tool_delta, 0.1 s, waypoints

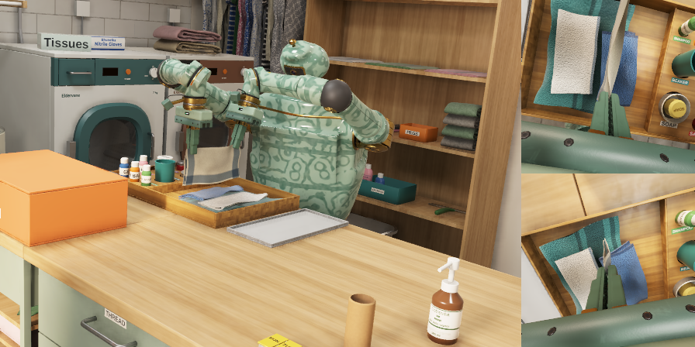R -169 373 1864, 1 100 0, -72 0 69, 3. L -50 373 1994, -23 94 -25, -72 1 69, 3. Base. Camera 545, 2 22 97, 100 -8 0

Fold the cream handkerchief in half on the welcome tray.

R500499500500500500501 L500500500500500500501 B486449509
